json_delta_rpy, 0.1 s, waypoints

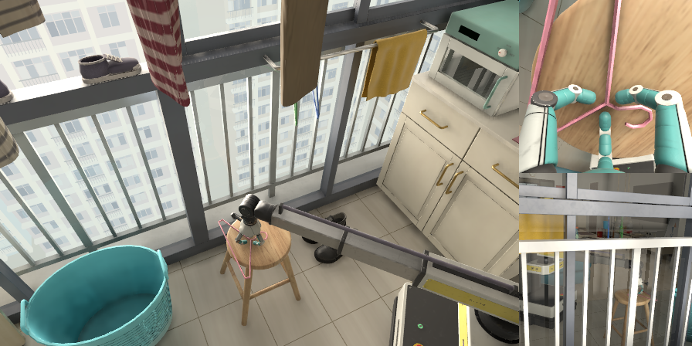R 983 -77 449, 1 0 -100, -71 -71 -1, 32, tips 0 -24 133, 21 12 132, -21 11 132. Camera 640 721 1768, 24 -65 -72, -94 -35 0

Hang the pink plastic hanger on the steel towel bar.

{"arm": {"position": {"x": 0.0, "y": 0.6, "z": 0.2}, "grip": 0.16, "thumb": {"thumb_x": 0.0, "thumb_y": 5.0, "thumb_z": 0.0}, "index": {"index_x": -4.0, "index_y": -2.0, "index_z": 0.0}, "middle": {"middle_x": 4.0, "middle_y": -2.0, "middle_z": 0.0}}}
